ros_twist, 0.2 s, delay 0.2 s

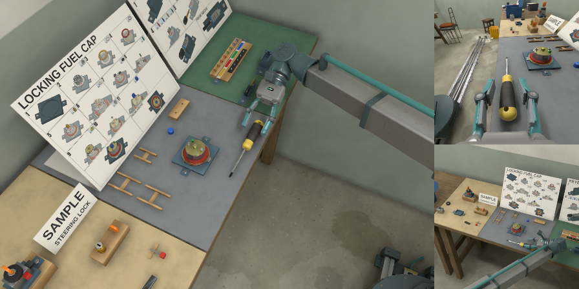R 625 -458 50, 44 82 -38, 88 -48 0, 46. Base. Camera 748 157 828, -2 -58 -81, -100 2 1

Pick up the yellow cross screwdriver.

twist: {linear: {x: 0.002, y: -0.001, z: -0.013}, angular: {x: 0.00, y: 0.00, z: 0.00}}
gripper: {position: 0.046}
cmd_vel: {linear: {x: 0.000, y: 0.000}, angular: {z: 0.00}}
